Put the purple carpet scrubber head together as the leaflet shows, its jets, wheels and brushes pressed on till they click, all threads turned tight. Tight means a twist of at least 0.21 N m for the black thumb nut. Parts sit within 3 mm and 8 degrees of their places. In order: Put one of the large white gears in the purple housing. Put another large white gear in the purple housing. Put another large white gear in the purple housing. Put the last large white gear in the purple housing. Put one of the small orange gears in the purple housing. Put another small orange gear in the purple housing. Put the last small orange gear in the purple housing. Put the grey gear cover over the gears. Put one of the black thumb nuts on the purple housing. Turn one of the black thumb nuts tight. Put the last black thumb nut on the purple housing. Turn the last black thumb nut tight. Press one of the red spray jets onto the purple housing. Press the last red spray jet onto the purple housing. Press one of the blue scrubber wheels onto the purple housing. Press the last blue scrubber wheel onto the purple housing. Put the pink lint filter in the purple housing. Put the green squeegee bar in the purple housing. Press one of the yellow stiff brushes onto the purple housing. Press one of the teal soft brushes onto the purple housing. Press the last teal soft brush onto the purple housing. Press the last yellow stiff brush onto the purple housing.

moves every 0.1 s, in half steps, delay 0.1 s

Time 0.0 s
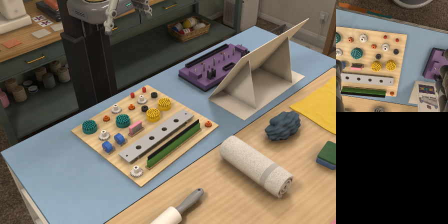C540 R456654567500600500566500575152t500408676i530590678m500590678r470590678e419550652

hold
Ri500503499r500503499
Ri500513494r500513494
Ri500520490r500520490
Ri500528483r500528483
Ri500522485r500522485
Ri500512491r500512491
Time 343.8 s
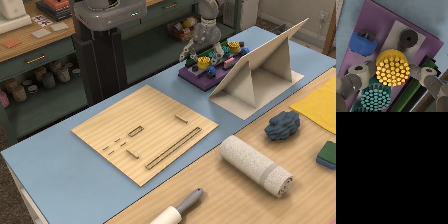C540 R531717594494600504410493542047t500464675i530595676m500534677r470595676e505601672

R500522500i500499500m500459484
R500520500
R500512500
R500504500
R500496500498498501500
R500488500
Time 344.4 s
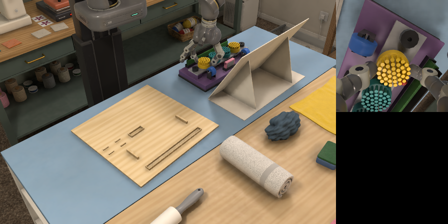C540 R532718594494600504410493542046t500465675i530594676m500535677r470595676e505601672

R499488498500500500500
hold
hold
Rt500519495m500467489
Rt500506498m500488497
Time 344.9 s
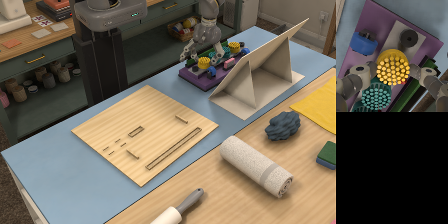C540 R532717594494600503409493542045t500466674i530594676m500534678r470595676e504600672

R499494498t500499500m500501500
Rt500498500m500502500
Rt500497500m500503499
Rt500496500m500503499
Rt500493500i500514493m500505499r500514493
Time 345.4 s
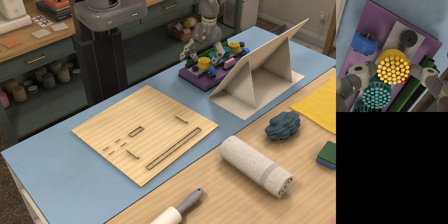C540 R532716593494600503409493542051t500463675i530594676m500538678r470595676e504600672

Rt500494501i500517491m500503500r500520489
Ri500521488r500522486
Ri500517488r500515489
R500498500i500512490r500511492
R500484500t500499500
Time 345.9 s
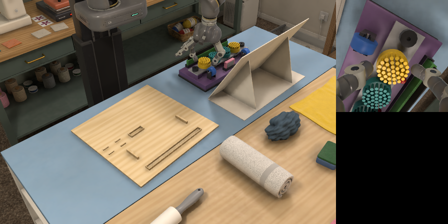C540 R531716593493600503409492542061t500457675i530619662m500542678r470619662e504600672

R500466500r500504497
R498446501i500505496r500502498
R498430501
R498416501e470460509
R500408500i500504496e468460508
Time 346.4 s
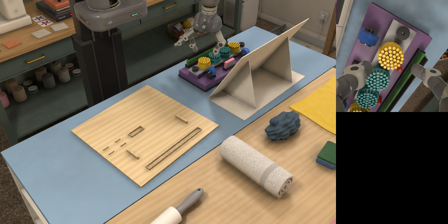C540 R531702593494600503409493542061t500457675i530621660m500541678r470621660e500593673

R500416500r500503497e470462505
R500430500r500503497e475470501
R500446500i500505496r500503497
R500462500i500505496r500503497
R502480499r500506494
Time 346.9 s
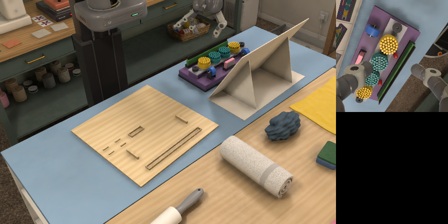C540 R531683594493600503409493542062t500457675i530623658m500541678r470618663e492584675

Ri500500499
Rr500507494
Ri500502498
R497500499i500503497r500503497
Ri500503497r500503497
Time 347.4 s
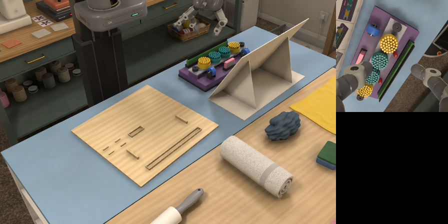C540 R531681594493600503409492542062t500457675i530620661m500541678r470622659e491583674

Ri500505496
Rr500505496
Ri500505496
Rr500503497
hold
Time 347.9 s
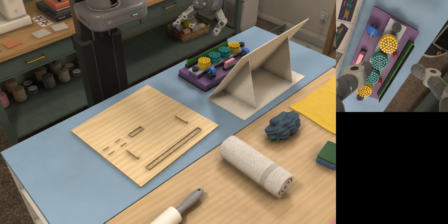C540 R531681593493600503409492542062t500457675i530624658m500541678r470625657e491583674

hold
hold
hold
hold
hold
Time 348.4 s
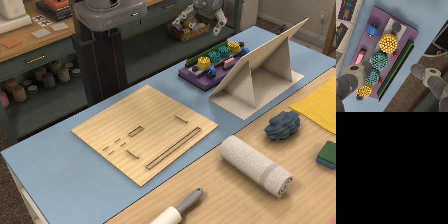C540 R531681593493600503409492542062t500457675i530625657m500541678r470625657e491583674

done
